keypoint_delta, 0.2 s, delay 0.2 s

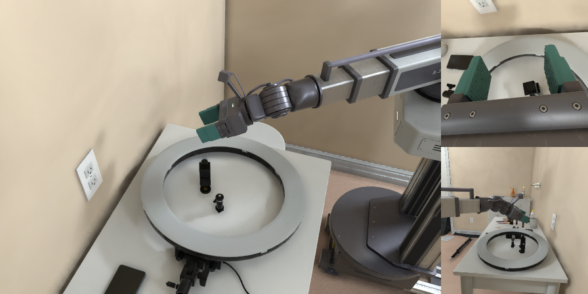R -35 683 736, -92 40 -4, 4 18 98, 70. Camera 1680, 0 72 70, 100 -1 0

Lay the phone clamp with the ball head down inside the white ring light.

R469522494523559525591601483
